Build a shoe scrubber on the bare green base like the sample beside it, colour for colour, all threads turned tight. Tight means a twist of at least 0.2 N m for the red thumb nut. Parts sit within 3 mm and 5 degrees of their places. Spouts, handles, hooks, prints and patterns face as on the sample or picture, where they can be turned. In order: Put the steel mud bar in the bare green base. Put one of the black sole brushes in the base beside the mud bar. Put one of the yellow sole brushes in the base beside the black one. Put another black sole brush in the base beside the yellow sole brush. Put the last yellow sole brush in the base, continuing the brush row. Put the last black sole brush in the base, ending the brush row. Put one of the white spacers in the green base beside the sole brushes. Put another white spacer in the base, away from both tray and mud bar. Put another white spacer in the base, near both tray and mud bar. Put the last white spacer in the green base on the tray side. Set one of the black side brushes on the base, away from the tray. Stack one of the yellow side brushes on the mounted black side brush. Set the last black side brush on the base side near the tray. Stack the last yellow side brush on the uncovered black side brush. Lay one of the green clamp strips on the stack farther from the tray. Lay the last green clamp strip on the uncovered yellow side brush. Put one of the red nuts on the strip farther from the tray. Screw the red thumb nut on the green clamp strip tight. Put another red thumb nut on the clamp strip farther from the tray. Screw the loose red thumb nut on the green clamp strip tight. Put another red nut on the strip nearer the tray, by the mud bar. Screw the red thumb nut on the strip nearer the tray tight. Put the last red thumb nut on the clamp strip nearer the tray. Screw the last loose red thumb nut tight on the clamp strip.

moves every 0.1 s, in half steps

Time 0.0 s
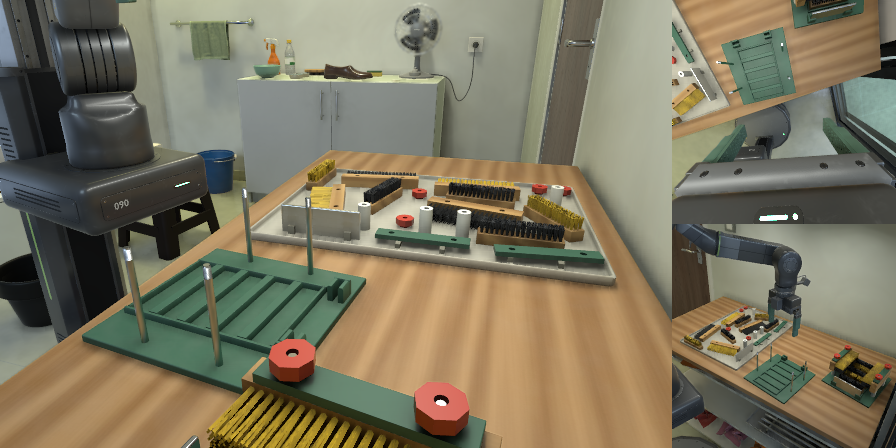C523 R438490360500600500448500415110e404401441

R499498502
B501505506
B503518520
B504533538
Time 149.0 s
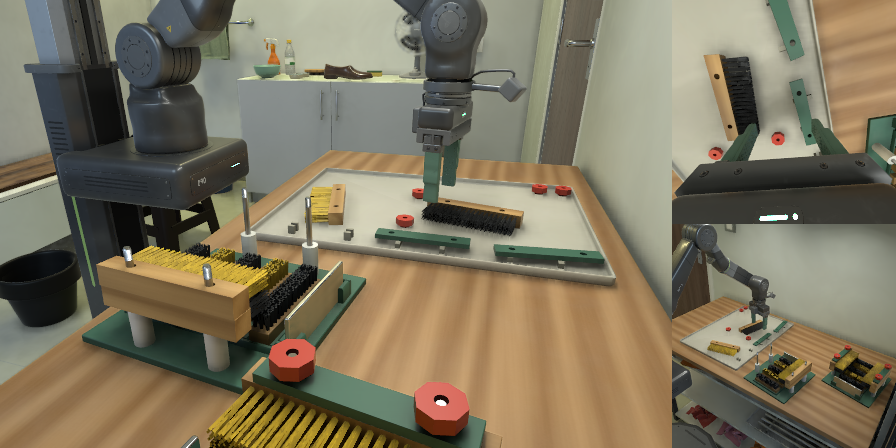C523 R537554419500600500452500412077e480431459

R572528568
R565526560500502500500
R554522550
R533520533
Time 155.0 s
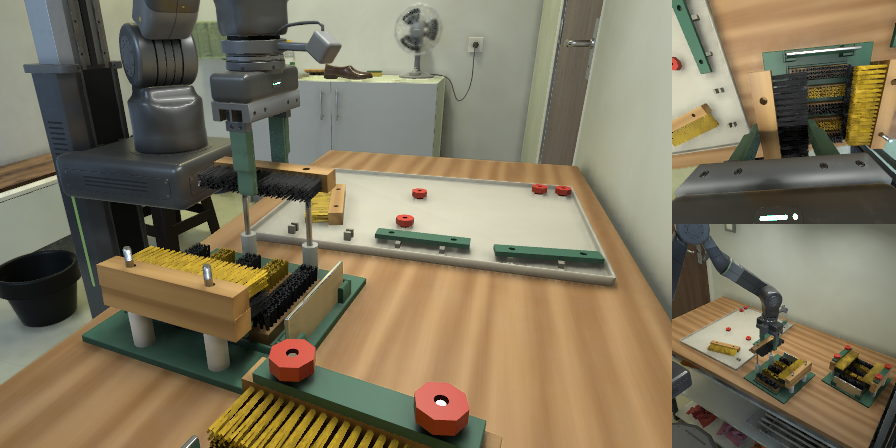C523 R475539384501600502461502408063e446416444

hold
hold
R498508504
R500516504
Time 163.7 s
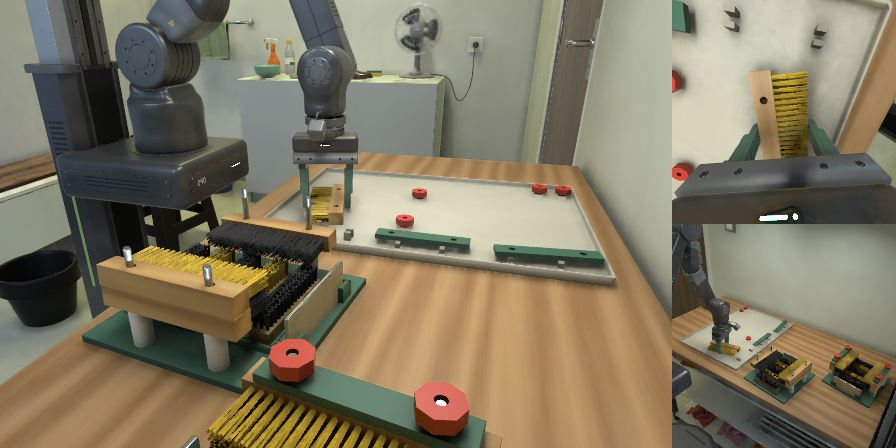C523 R490570449500600500400500503064e475423470

R498490499500500500490
R498476499
R496458494500496500500
R494444484500492500500
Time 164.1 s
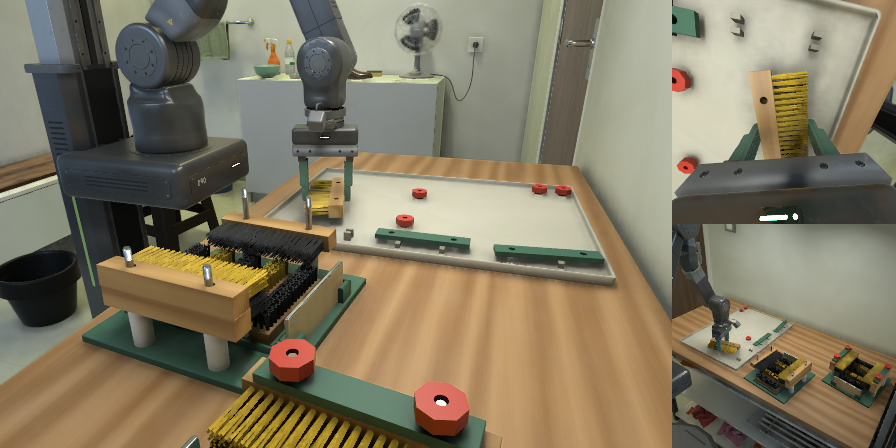C523 R490565448500600500400500502063e470419471

R490446466500482500500
R487454449500472500500
R485460439500468500500
R484460437500466500500
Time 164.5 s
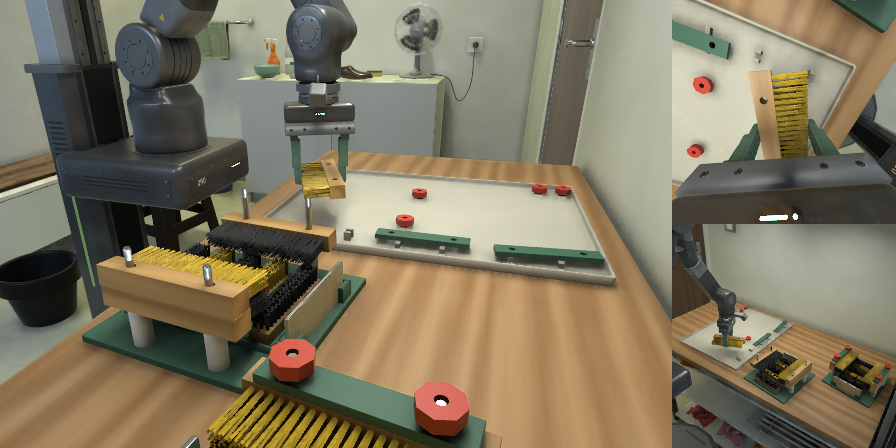C523 R488554438500600500401500483063e459413468

R482458436500466500500
R484458437500466500500
R483460439500466500500
R483460439500466500500
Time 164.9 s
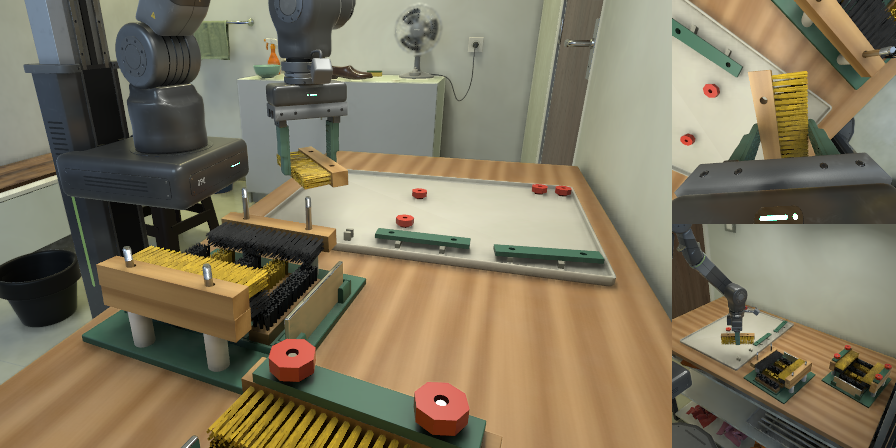C523 R484546424500600501409500458063e451410463

R484460437498464499500
R484462437498464499500
R483470439500466500500
R483480439500466500500
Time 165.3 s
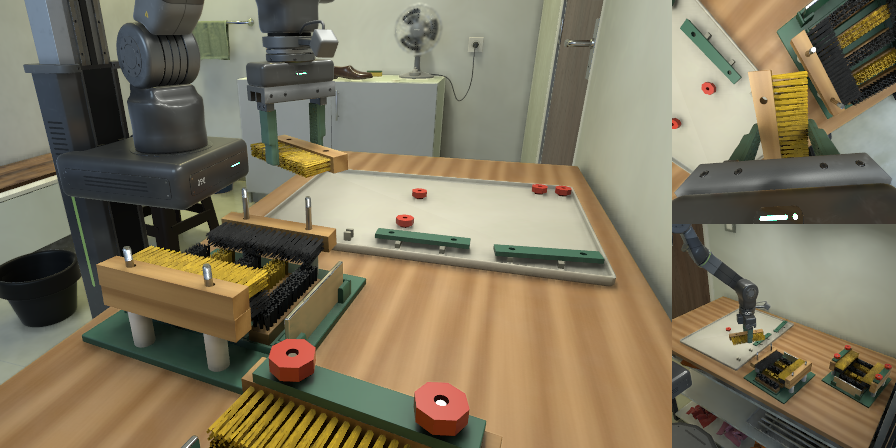C523 R481538410500600501424501436063e446409459

R483490439500466500500
R485494439500466500500
R485496439498466499500
R485498439498468499500
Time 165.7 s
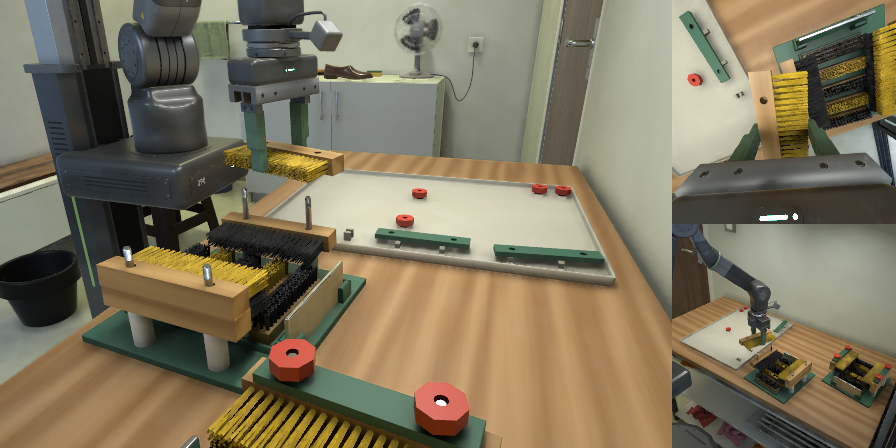C523 R478536397500600502440502420063e445411452

R486502447500470500500
R488504456500476500500
R491508472498484499500
R494510484498490499500
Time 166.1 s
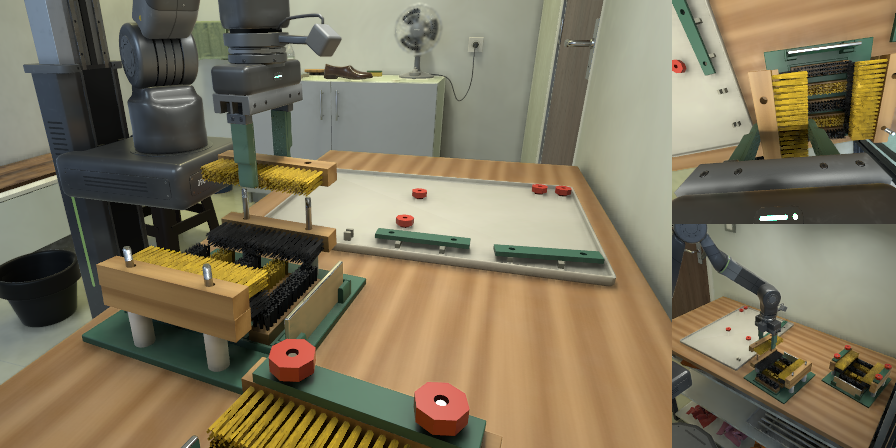C523 R475537386500600502458502409063e446415445

R498506495
hold
R498498504500500500500
hold
R499500502
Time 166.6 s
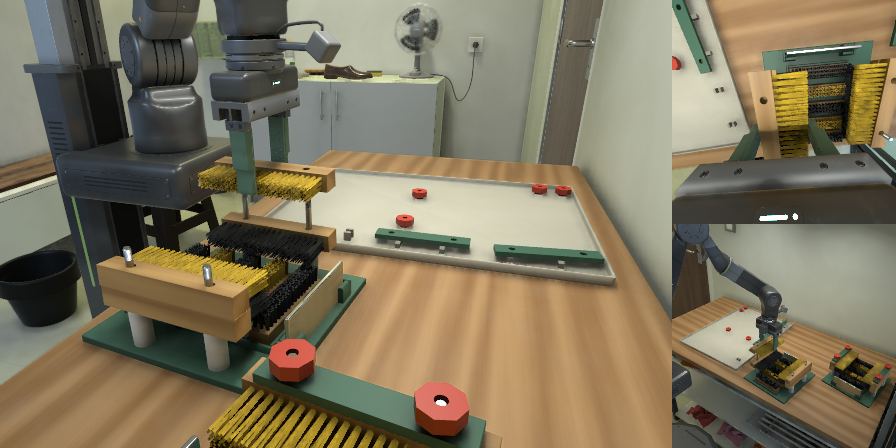C523 R474539385500600502461502408063e446415444

R499508502
R500514504
R500516504
R498514504
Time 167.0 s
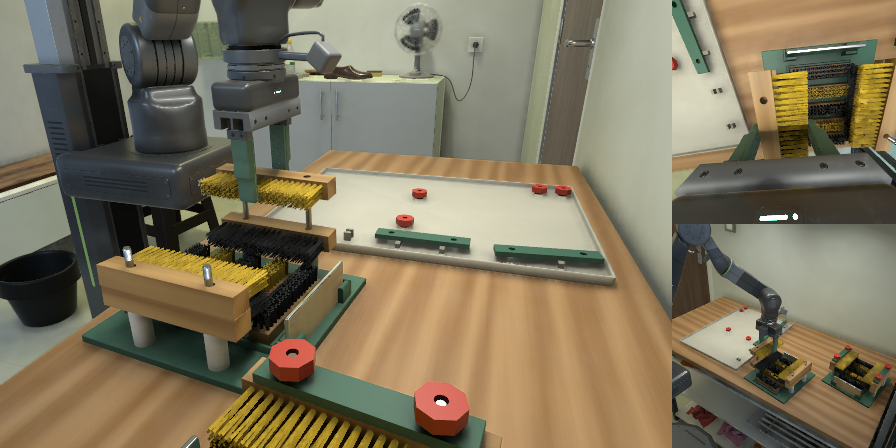C523 R475542385500600502461502408063e447416443

R497512501
R497512501
R499512502
R499510502
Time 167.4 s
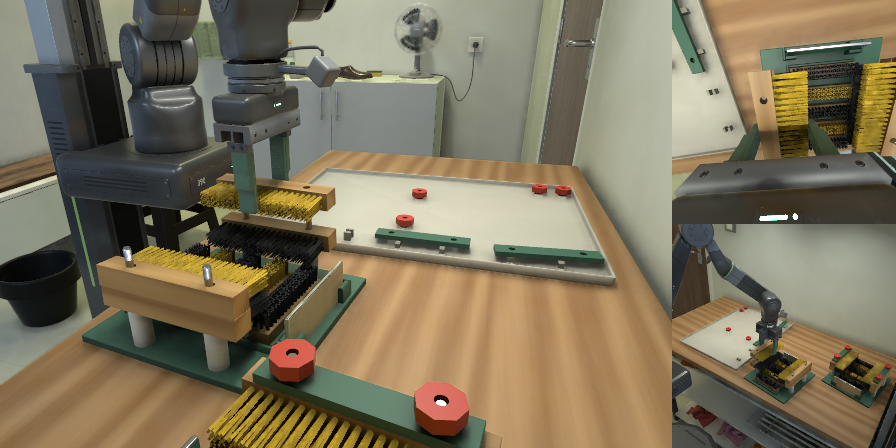C523 R474545385501600502461502408063e448418441

R499510502
R499508502
hold
hold
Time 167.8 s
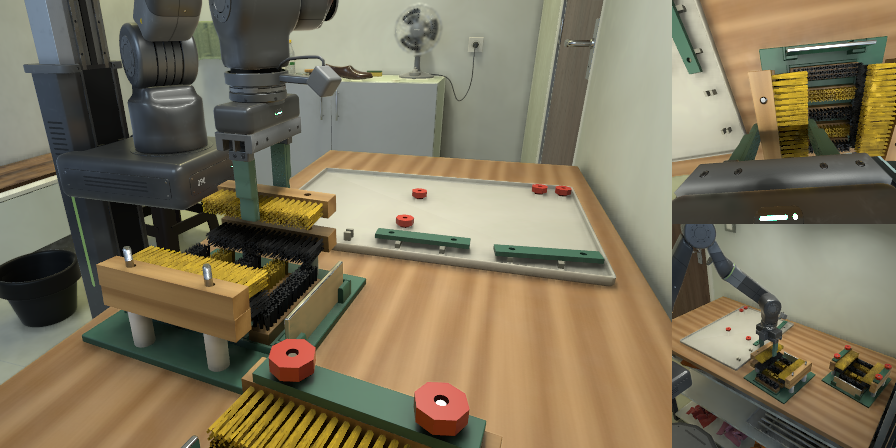C523 R474547385500600502461502408063e449419440

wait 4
R496496503
hold
R499498502
hold
hold
R498504504
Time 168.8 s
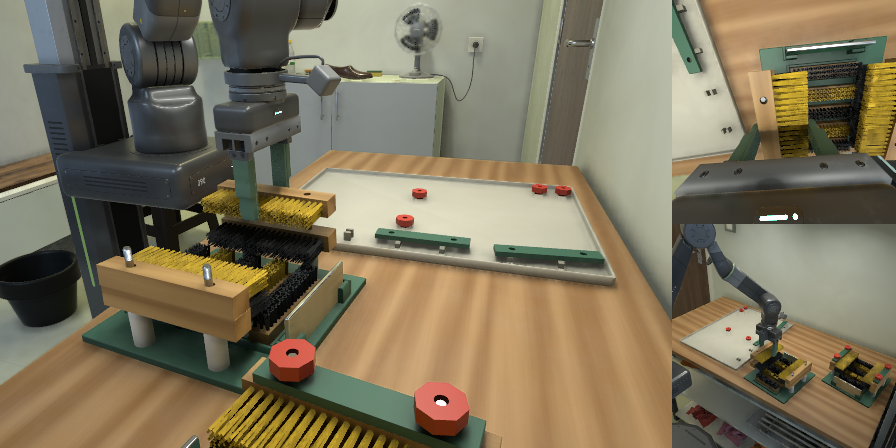C523 R474547385500600502461502408063e449419440

R498510504497500501500
R498518504
R498520504
R499518502
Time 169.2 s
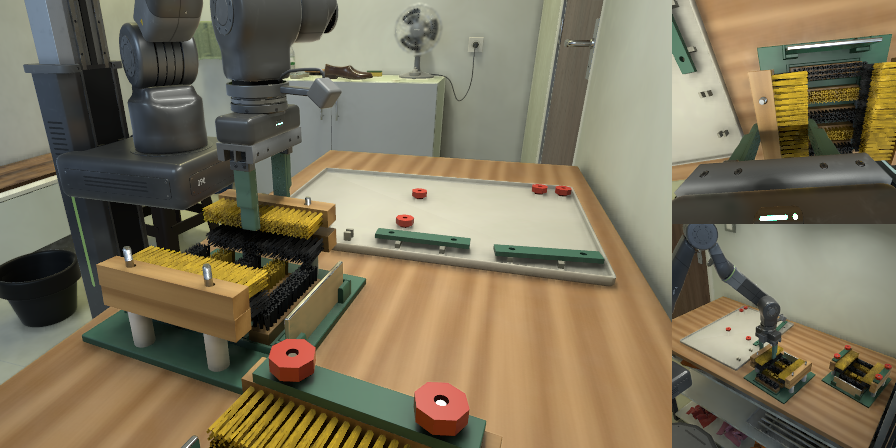C523 R474551385500600501461501408063e451420439

R499512502
R499506502
hold
hold
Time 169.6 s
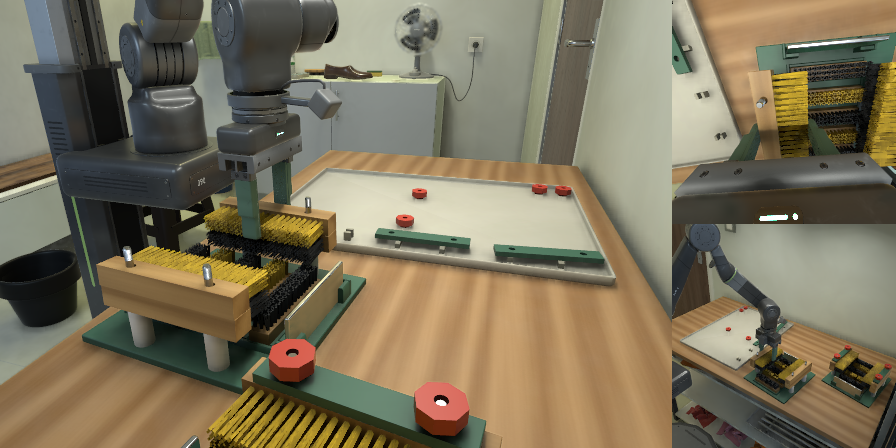C523 R474553385500600501461501408063e452421438

hold
hold
R498498504
hold
hold
R500498504500500500511
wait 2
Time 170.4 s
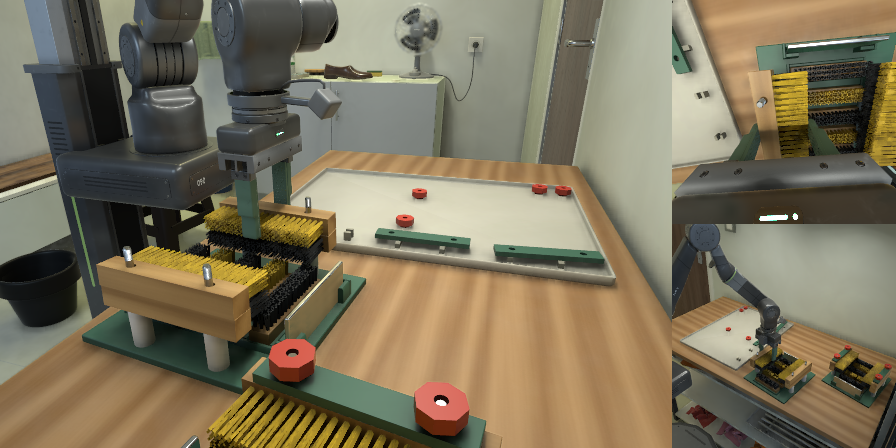C523 R474553385500600501461501408063e452421438

hold
hold
hold
hold
hold
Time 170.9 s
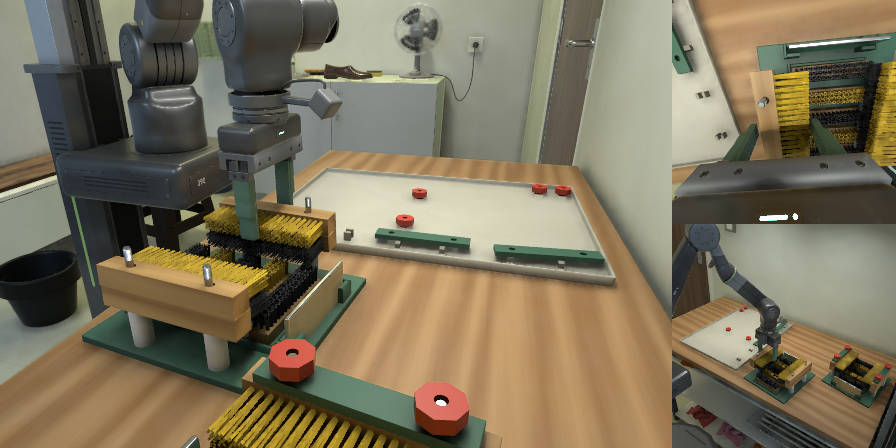C523 R474553385500600501461501408074e452421438

R497488501
R499476502
R503454504
R509438504
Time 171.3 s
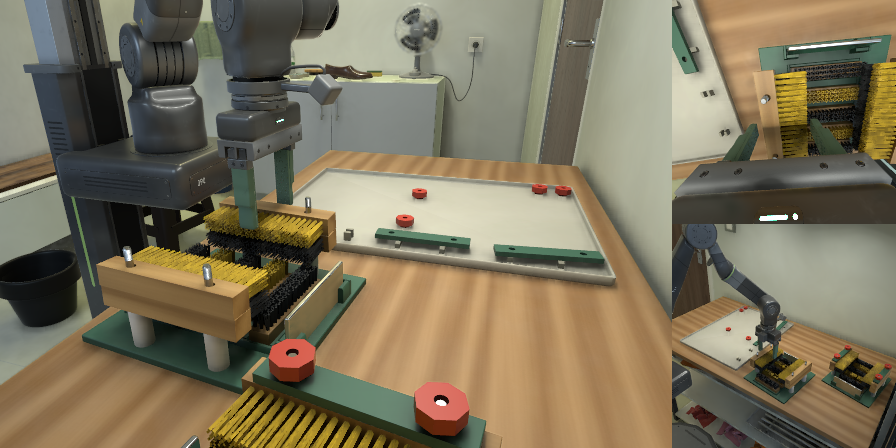C523 R475548385500600501461501408074e450419440

R532440507497498501500
R557454510499496502463
R581474512500494500500
R593494513501492498500
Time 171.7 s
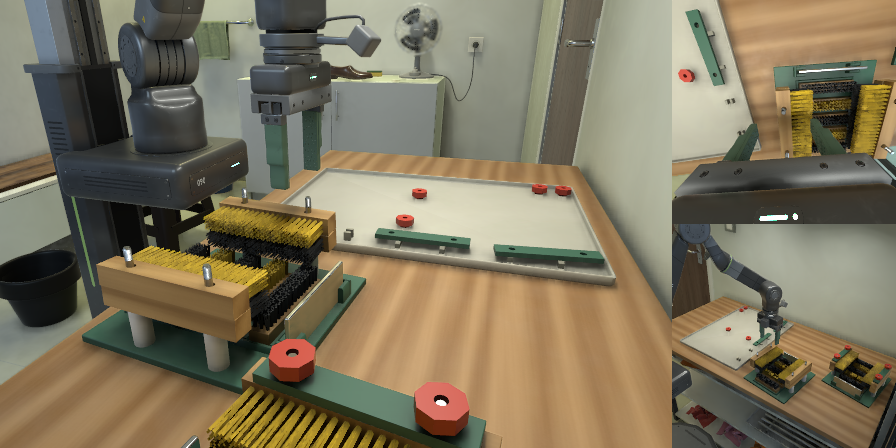C523 R487537387500600500464500407074e451417446

R600510514500492500500
R600520514500494500500
R598526513501494498500
R593528513499494497500
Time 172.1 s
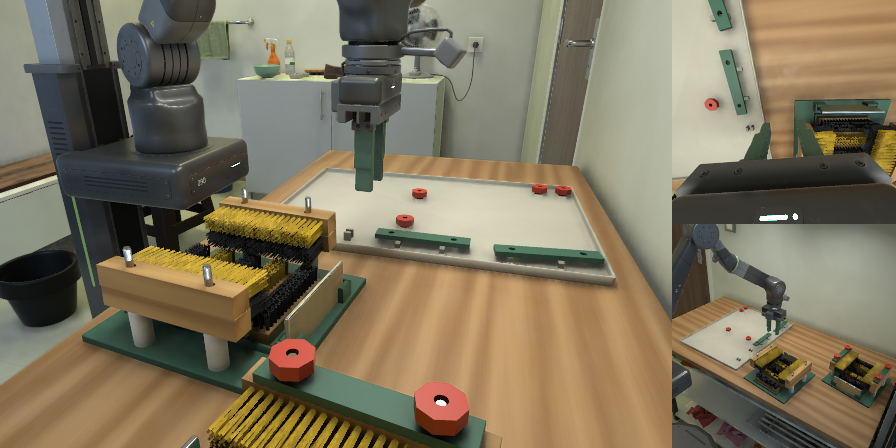C523 R509542389499600501469500405037e464424445

R593530513498494499500
R595530514500494500500
R596530512501494498500
R595530514499492497500
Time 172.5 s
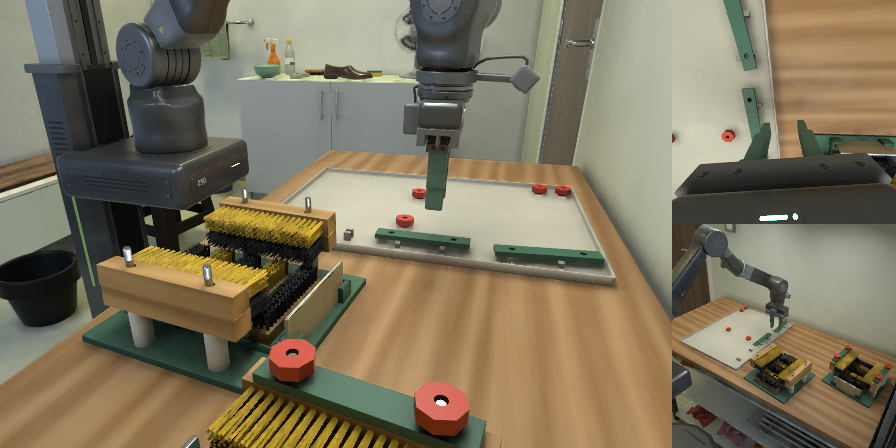C523 R530549392499600500473500404037e478435445

R595530514499492497500
R595530514500494500500
R594530512500494500500
R591530513499494497500
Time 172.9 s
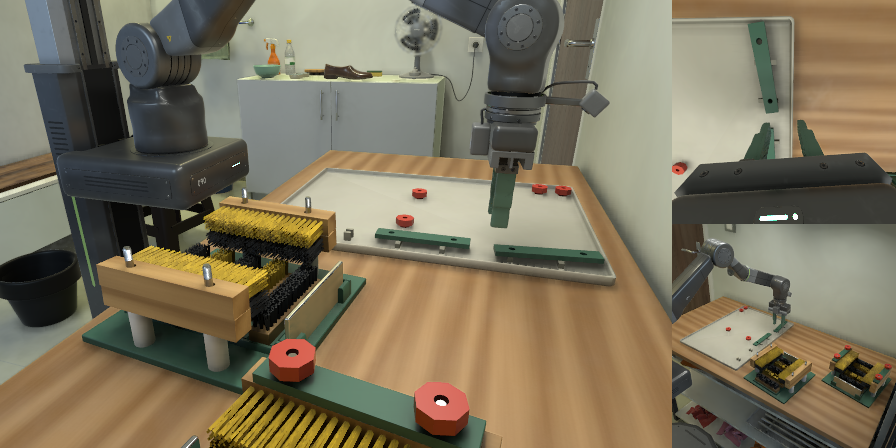C523 R549555394499600500478500403037e490450446

R581526512499494497500
R568520510
R548514507500498500500
R527508504500498500500
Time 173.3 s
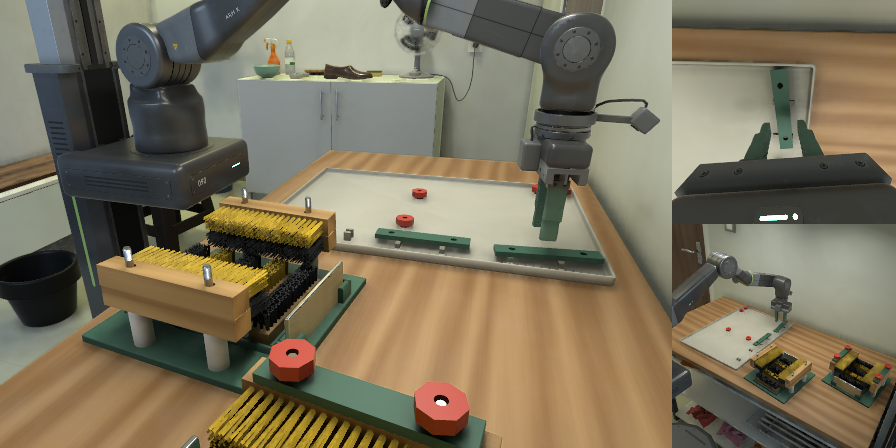C523 R567561396499600500481500402037e499464447

R510502502
hold
R499498502
hold
hold
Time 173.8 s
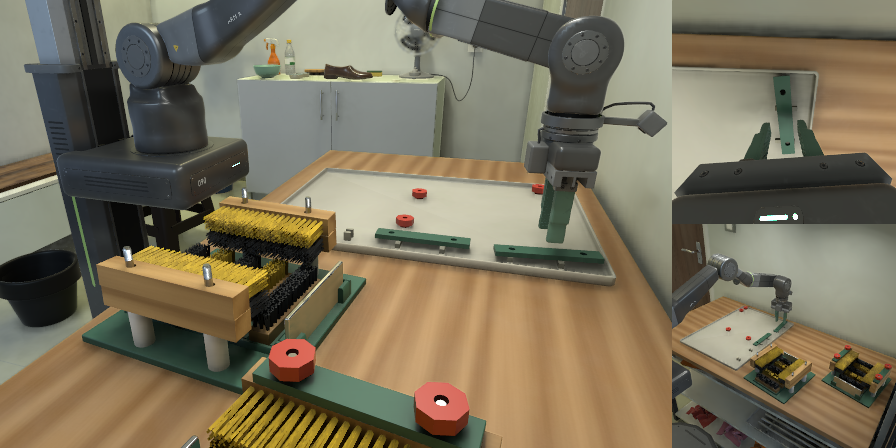C523 R569561397499600500482500402037e500466447

R498506499
R499514497
R499522497
R498526499
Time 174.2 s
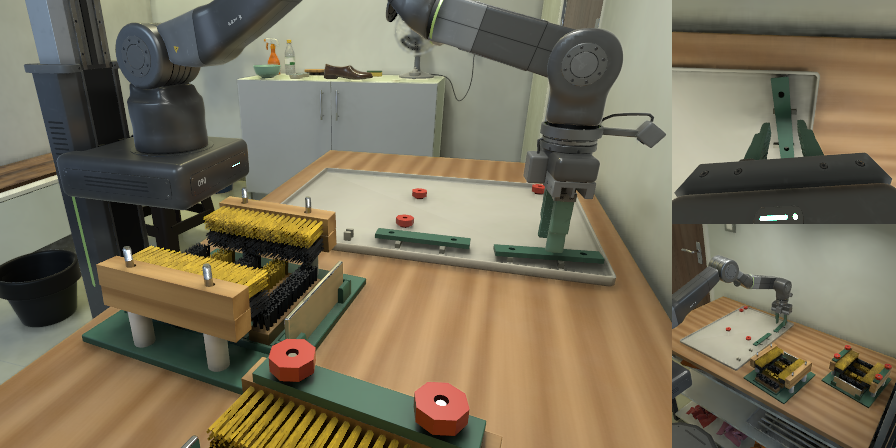C523 R569565396499600500482500402037e500468446

R497524501
R497518501
hold
R499500502
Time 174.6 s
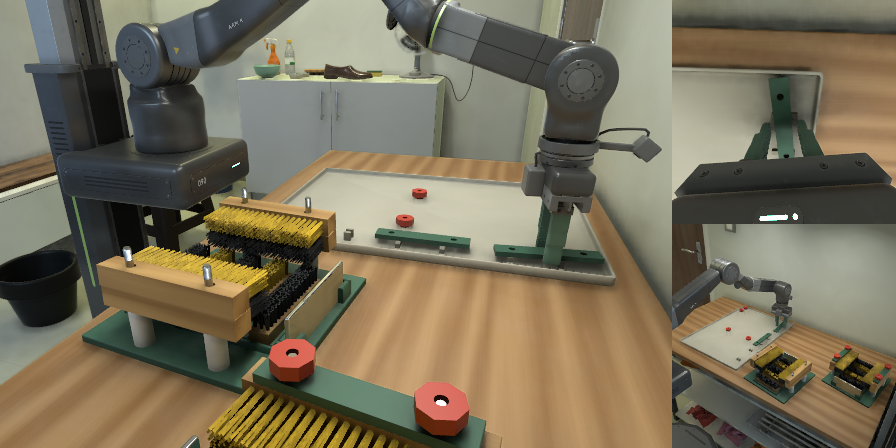C523 R568569396499600500482500402037e501471446

R499498502499500497478
R499498502
R497496501500500500500
hold
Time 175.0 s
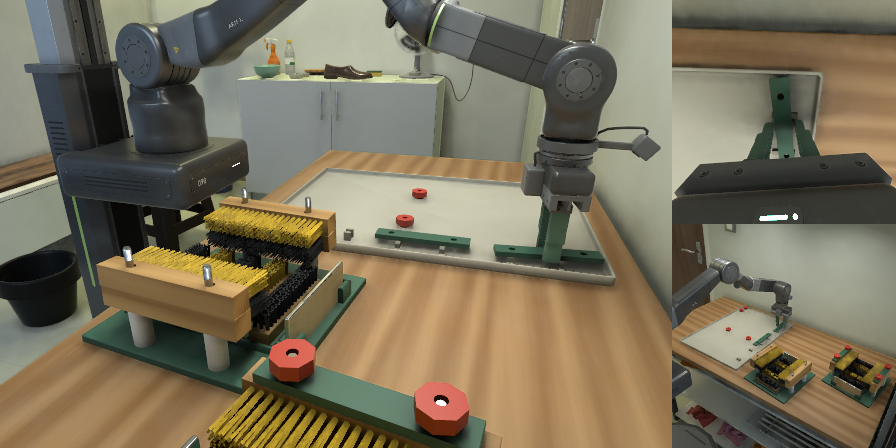C523 R568569396500600500482500402023e501470446

hold
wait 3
R499488502500500500490
R497476501
R492458498
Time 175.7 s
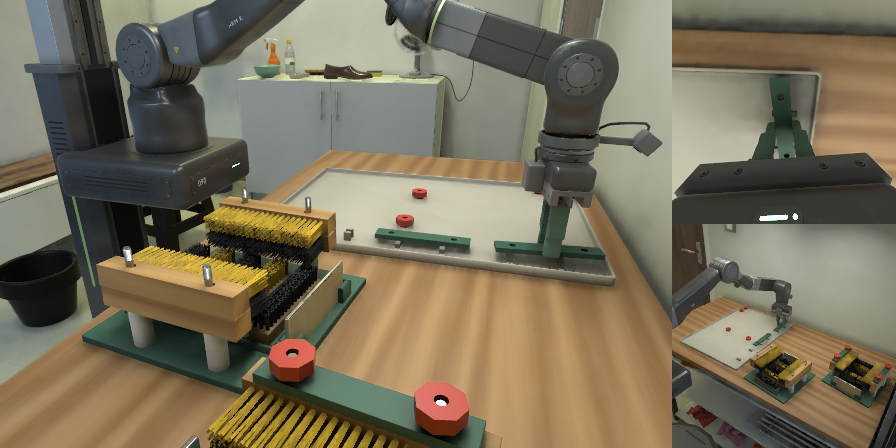C523 R568566396500600500482500402023e500469446

R479448492
R454452480497502501500
R431462469497504501500
R416468462497506501500
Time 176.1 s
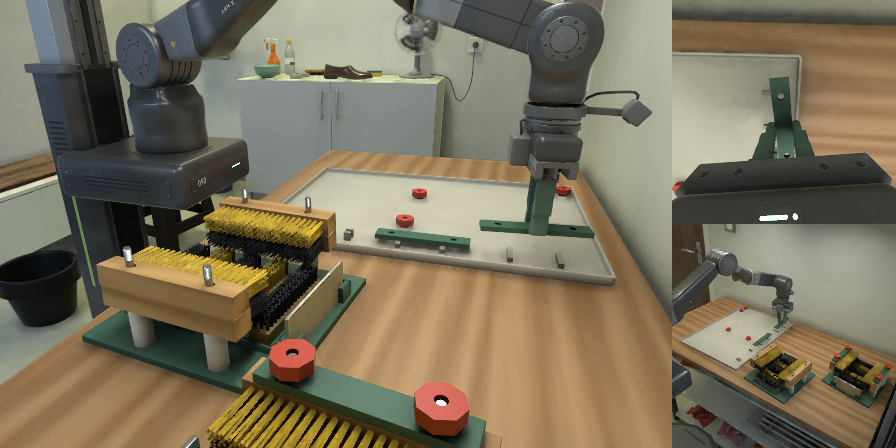C523 R559557392500600499480499402023e494457445

R411468460
R409468459496504503500
R409466459496506503500
R411468460496506503500
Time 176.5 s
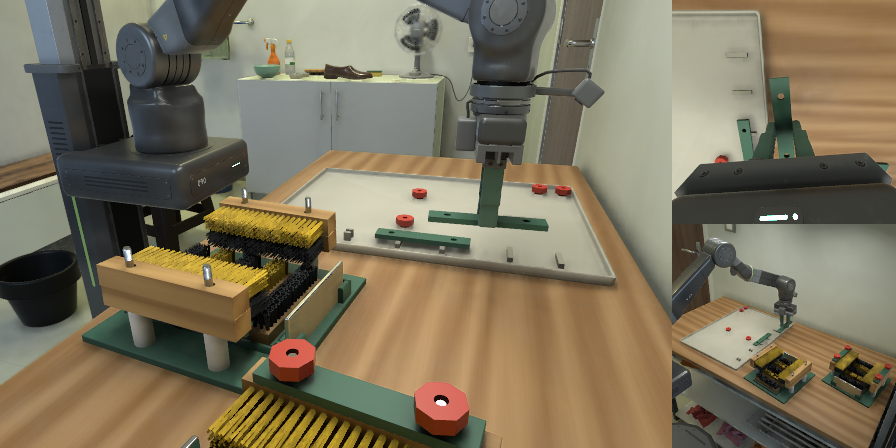C523 R539550382499600497477496403023e483445441

R411468460497506501500
R411468460497504501500
R411468460496504503500
R409474459496506503500
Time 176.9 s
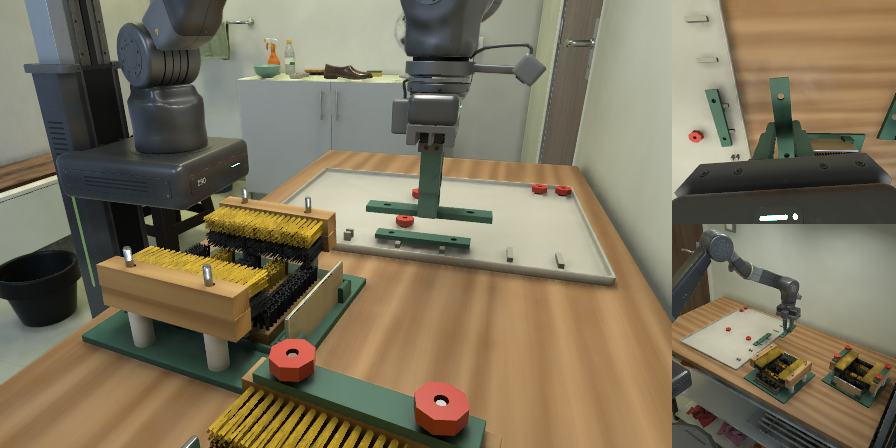C523 R520544373498600495473494404023e472435438

R408480461496506500500
R406484460496506500500
R407486458496506503500
R407488458496504503500
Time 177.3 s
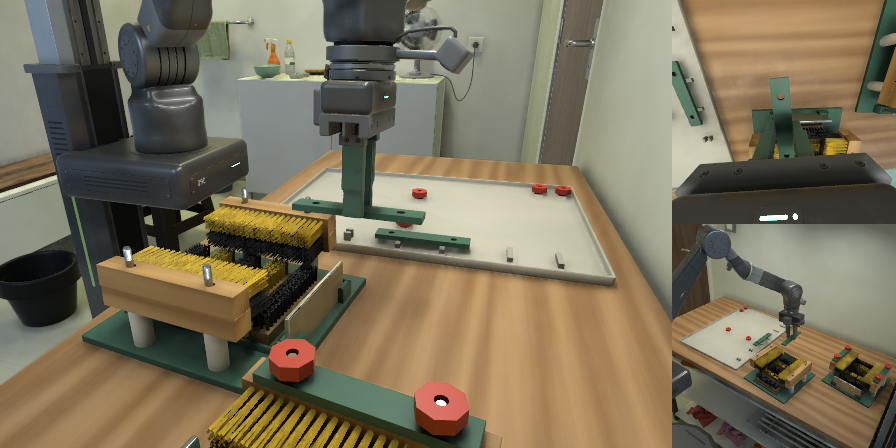C523 R499540364497600492469492405023e461430434

R407488458496504500500
R406488460496506500500
R406488460496506503500
R407488458496506503500
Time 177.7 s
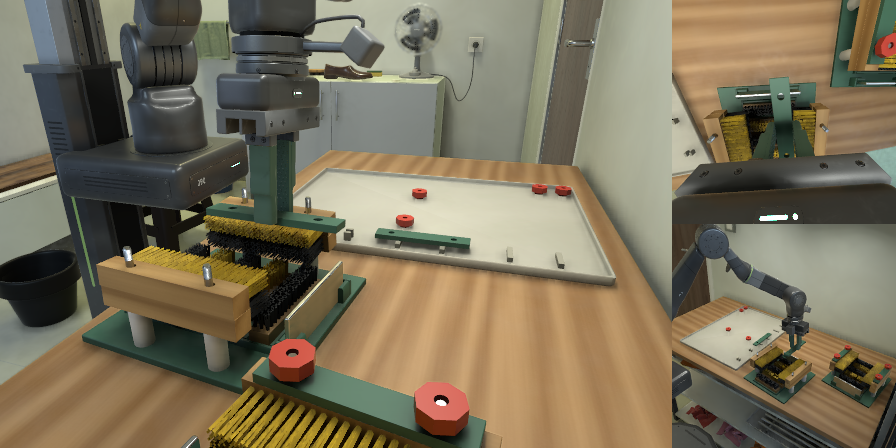C523 R478538354496599490465489407023e451427430

R409490459497506501500
R419494466497504501500
R433500473497504501500
R456506481497502501500
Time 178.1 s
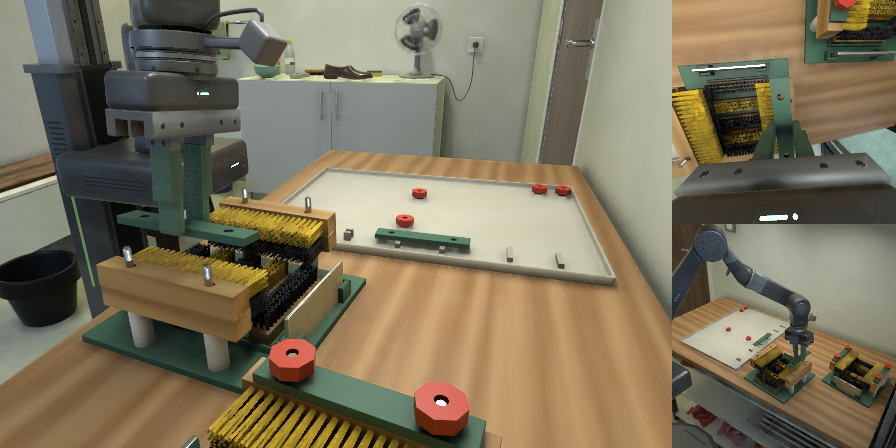C523 R462537346495599488462487408023e443426425

R476512491497500501500
hold
hold
R499498502
